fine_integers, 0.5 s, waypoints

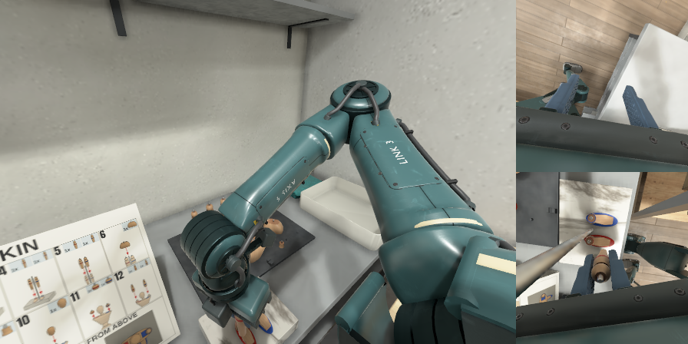R 292 -183 131, 6 -20 -98, -95 -32 1, 21. L 182 511 170, 1 0 -100, 99 10 1, 66. Base. Head -40 26. Camera 100 -59 522, 69 -58 -44, -64 -77 0
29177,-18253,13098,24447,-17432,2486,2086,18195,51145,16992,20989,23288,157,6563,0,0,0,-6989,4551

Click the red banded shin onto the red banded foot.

32218,-19604,12375,24509,-17482,2472,47,18177,51143,16965,20990,23290,155,6563,3,-1,1,-6986,4551
